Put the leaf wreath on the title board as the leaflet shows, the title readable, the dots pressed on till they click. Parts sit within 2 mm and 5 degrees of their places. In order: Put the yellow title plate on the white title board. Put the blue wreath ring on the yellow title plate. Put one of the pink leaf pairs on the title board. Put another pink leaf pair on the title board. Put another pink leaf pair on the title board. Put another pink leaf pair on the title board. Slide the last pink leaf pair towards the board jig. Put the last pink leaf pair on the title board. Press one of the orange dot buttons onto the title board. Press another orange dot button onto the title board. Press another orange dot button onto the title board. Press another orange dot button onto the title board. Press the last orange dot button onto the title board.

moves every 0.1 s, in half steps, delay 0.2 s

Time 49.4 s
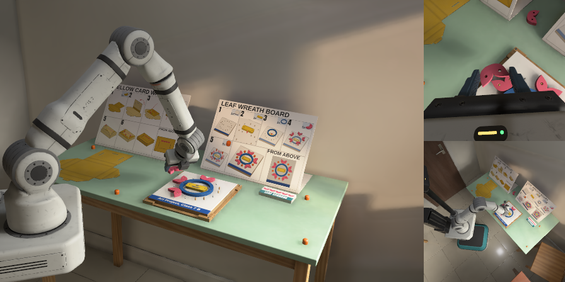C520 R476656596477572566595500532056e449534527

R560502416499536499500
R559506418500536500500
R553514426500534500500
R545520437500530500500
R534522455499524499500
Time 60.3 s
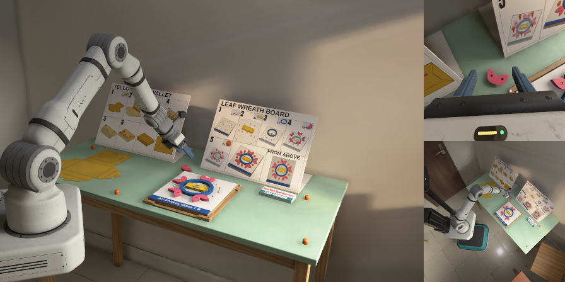C520 R482658639551578535558499418068e424544560

R501516499503534491500
R501512499504530490500
R501510499504524493500
R500506500504518493500
R501506499504512496500
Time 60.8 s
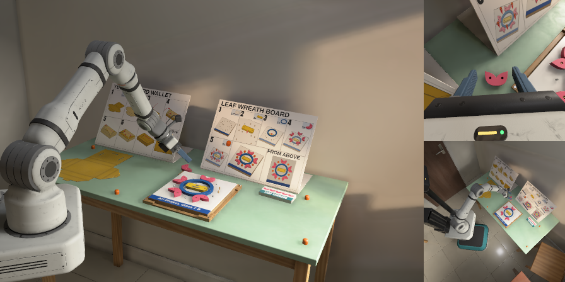C520 R482661639564573522533499406068e420550566

R500502500
R500498500500500500500
hold
hold
hold
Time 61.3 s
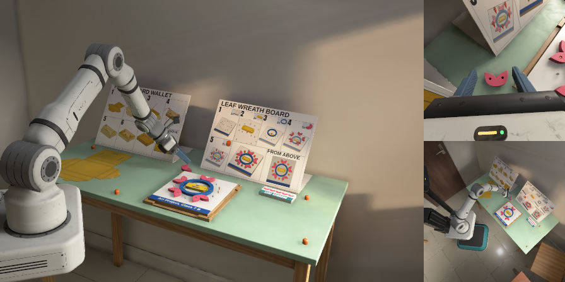C520 R482662639567572519528500404068e420552567

R513518501
R523534503
R520540503
R508530500500498500500
R500524500
R500520500
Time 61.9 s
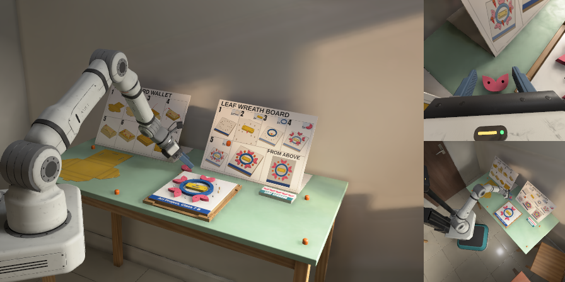C520 R486669639566572520528500404068e423557569

R500512500
hold
hold
hold
R500500500500500500479
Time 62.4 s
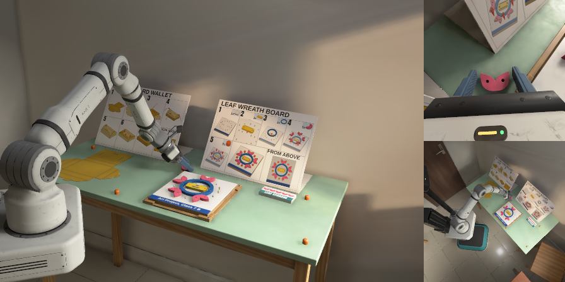C520 R486672639566572520529500404068e423559570

hold
hold
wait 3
R500496500500500500491
R501478499500502500500
R504456493
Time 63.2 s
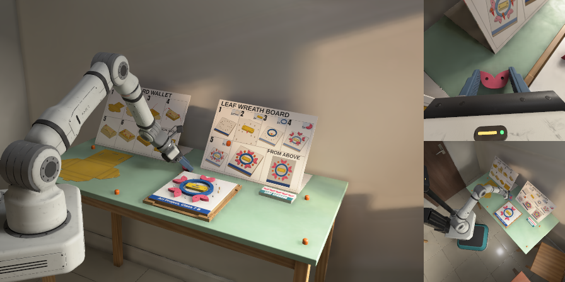C520 R486672639566572520529500404054e423559570

R514438472500508500500
R528434449500514500500
R543448425500518500500
R552466408500520500500
R557484399500522500500
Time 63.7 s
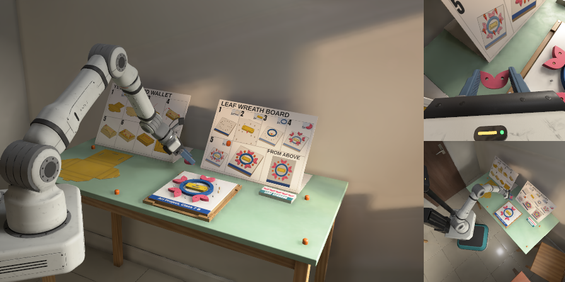C520 R490659632568572516522500403054e424548563

R559494398500522500500
R557500396499522501500
R557500396500522500500
R556502398500522500500
R556506403499520499500
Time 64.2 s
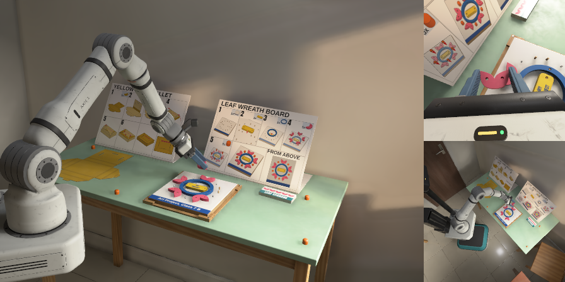C520 R504656606569572503504500400054e432541553

R550514415500518500500
R539522429500514500500
R527526450500512500500
R517522469
R508512486500504500500
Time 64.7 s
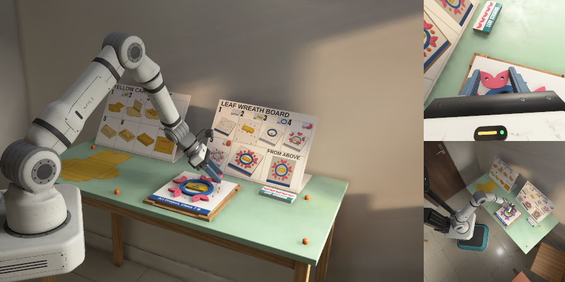C520 R516659586568573493489501401054e439541547

hold
R500500500
hold
hold
R496504499499496499500
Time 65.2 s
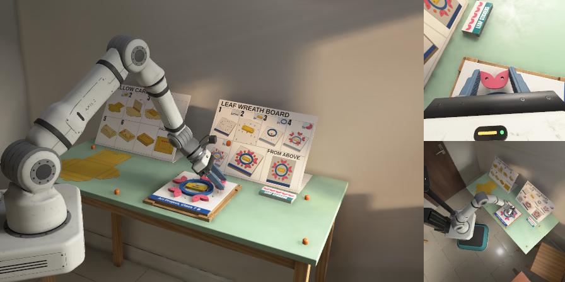C520 R518662582568573491486501401054e442543547

R493508499499494499500
R493510499
R497510500500496500500
R500510500
R500510500
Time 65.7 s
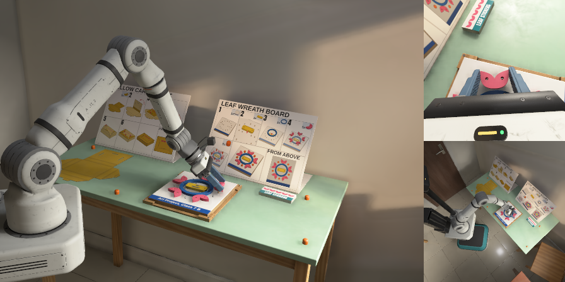C520 R517664581569572492489500401054e442544547

R500512500
R500514500
R500510500
hold
hold
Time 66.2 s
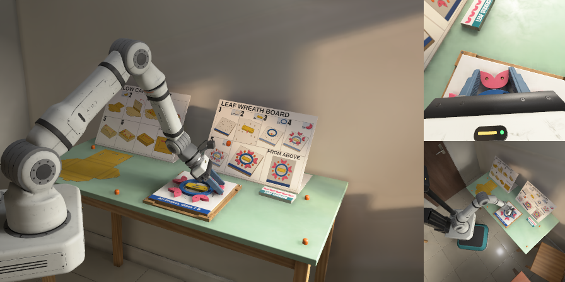C520 R517667581569572493490500401054e443545548

R500504500499500501515
hold
hold
hold
hold
R500500500
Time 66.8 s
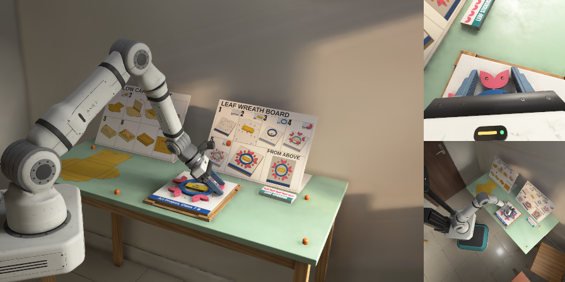C520 R517667581569572493490500401068e443546548

R500488500
R501470499
R513454484500504500500
R532452459500508500500
R553460437500510500500
R565474423500512500500
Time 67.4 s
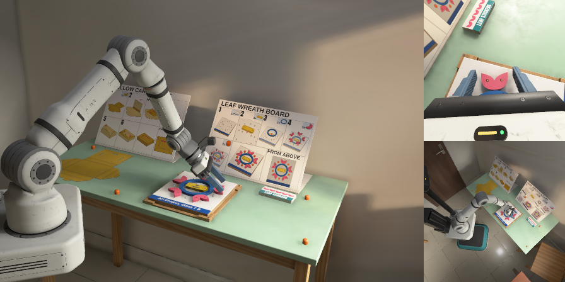C520 R519661579569572491488500401069e442541544

R570488417500512500500
R572496416500514500500
R572498413500514500500
R570500415500514500500
R570500415499512499500
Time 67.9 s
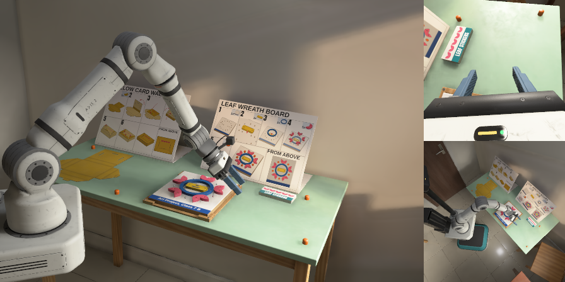C520 R534656561567572485479500402069e449539535

R572500416499512499500
R572498416500512500500
R570498415500514500500
R570500415500514500500
R572502416501512499500
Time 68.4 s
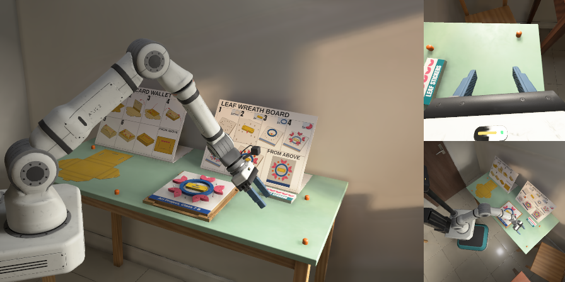C520 R552656540565572477468500405069e460543524

R567508420500512500500
R559514429499512499500
R548520446499510499500
R535524459
R521518473500504500500
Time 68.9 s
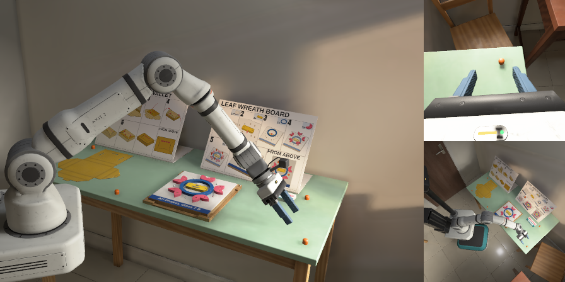C520 R570658519562572470457500410069e469550515

R508510489
hold
hold
hold
R511514491501500499463
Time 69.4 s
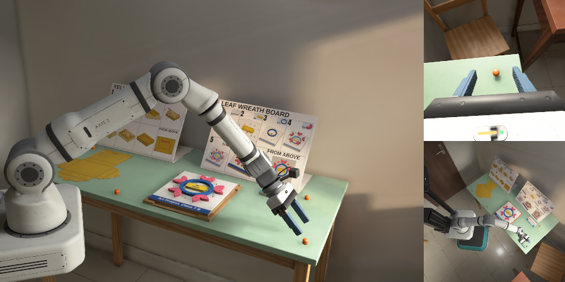C520 R575662513561572468454500411069e473555512

R524530484
R521538484
R510534496
R500526500
R500520500
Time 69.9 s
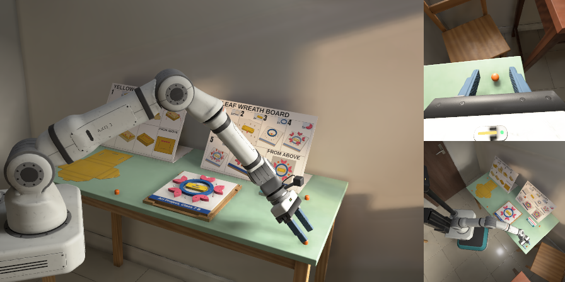C520 R578667510562572468454500411052e476559511

R500512500
hold
hold
hold
R500500500499500499477
hold
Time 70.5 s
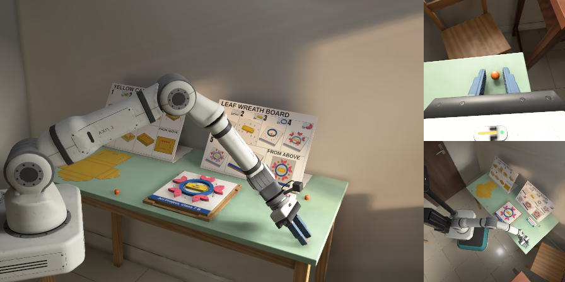C520 R578671510562572468454500411032e478563512

R499500499500500500500
hold
hold
hold
R499496501
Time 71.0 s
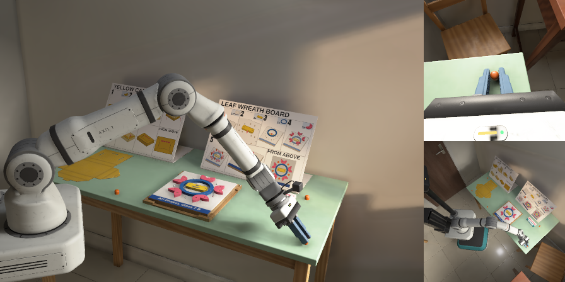C520 R578671510562572468454500411016e478563512

R499476501
R494454506500498500500
R475438523500494500500
R452436540500492500500
R431450558500490500500
R420470567499490501500
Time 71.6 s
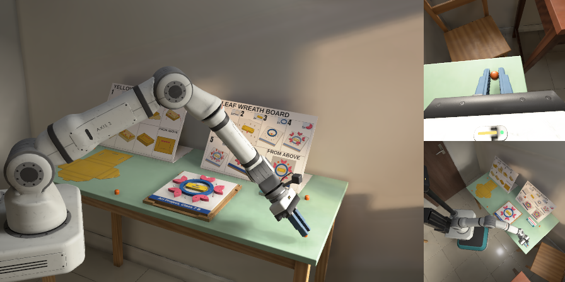C520 R575662513563572470457500410016e472553513

R413488574499488501500
R411496576500488500500
R411500576500488500500
R411500576501490501500
R413500577501490501500
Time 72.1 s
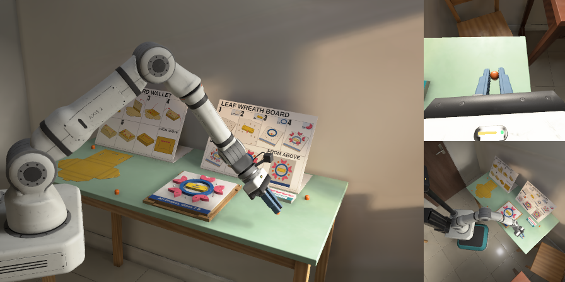C520 R554656531566571476466500406016e460541522

R411500576500488500500
R411500576500488500500
R410502577499488501500
R413502577499488501500
R416506574500488500500
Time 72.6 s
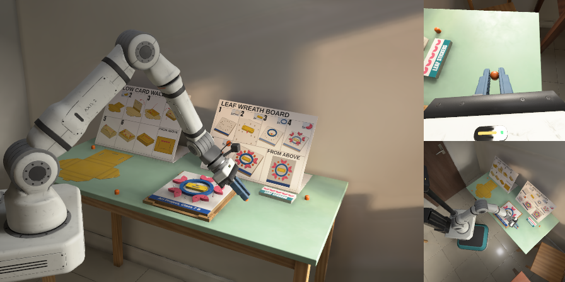C520 R531656551568572483475500403016e448536532

R424512566501490501500
R437518556501492501500
R456522538500494500500
R472522526500496500500
R486514511
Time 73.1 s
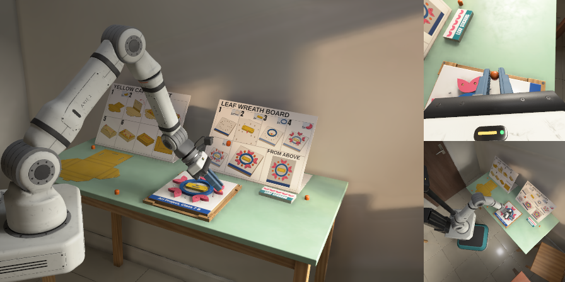C520 R512659568569572489484500401016e439536541

hold
hold
hold
R501506499
R501512499
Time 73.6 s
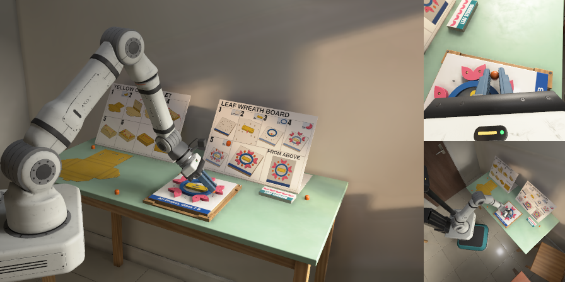C520 R509661570569572490485500401016e439537543

R501514499
R500510500
R500508500
R500508500
R500510500
